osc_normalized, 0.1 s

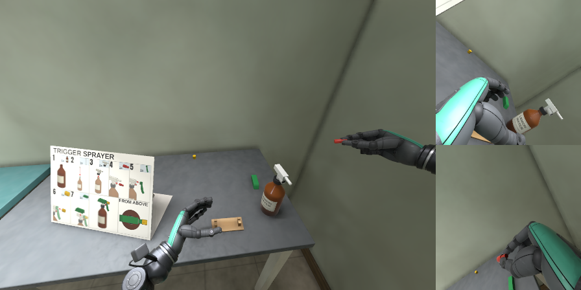R 500 -351 1202, 35 89 -30, 93 -36 0, 0, tips 16 37 124, 16 56 126, 6 45 64, -10 42 58, -22 41 52. L 352 41 1019, 36 -93 -1, -93 -36 1, 82, tips 15 2 124, 21 -95 125, 4 -95 125, -12 -96 122, -28 -96 107. Base. Camera 100 6 1444, 82 6 -56, 7 -100 0

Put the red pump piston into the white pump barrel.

[0.000, 0.000, 0.000, 0.000, 0.000, 0.000, 1.00, 0.000, 0.000, 0.000, 0.000, 0.000, 0.000, 0.000, 0.000, 0.000, 0.000, 0.000, 0.000, 0.000, 0.000, 0.000, 0.000, 0.000, 0.000, 0.000, 0.000, 0.000, -0.72, 0.000, 0.000, 0.000, 0.000, 0.000, 0.000, 0.000, 0.000, 0.000, 0.000, 0.000, 0.000, 0.000, 0.000, 0.000, 0.022, -0.058, -0.082]
